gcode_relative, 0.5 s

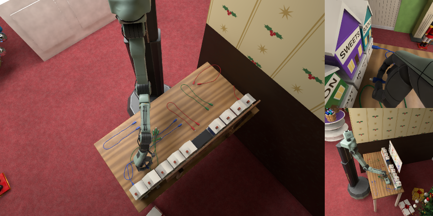R 755 21 31, 30 38 -88, 49 -85 -20, 0, tips 23 42 128, 27 68 131, 8 54 76, -13 52 68. Base. Camera 920 181 1485, -38 -3 -92, 1 100 -4

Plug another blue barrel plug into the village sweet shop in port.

G91 G1 X3.9 Y2.7 Z-3.6 A0.1 B0.0 C-0.2 S0.2
